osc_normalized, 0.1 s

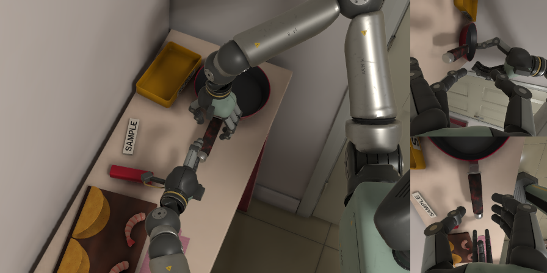R 396 -457 990, 0 -1 -100, -95 32 0, 49, tips 0 -34 145, 23 33 147, 0 33 147, -23 33 147. L 436 -354 1012, -30 -92 -23, -6 -22 97, 44, tips 0 32 145, 23 -103 129, 0 -30 147, -23 -103 129. Base. Camera 487 479 2426, -4 -53 -85, -100 -3 7

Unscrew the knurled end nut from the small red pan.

[0.001, -0.009, -0.051, 0.000, 0.000, 0.000, 0.22, 0.000, 0.000, 0.000, 0.000, 0.000, 0.000, 0.000, 0.000, 0.000, 0.000, 0.000, 0.000, 0.000, 0.000, 0.000, 0.000, 0.000, 0.000, 0.31, 0.000, 0.000, 0.000, 0.000, 0.000, 0.000, 0.000, 0.000, 0.000, 0.000, 0.000, 0.000, 0.000, 0.000, 0.000]
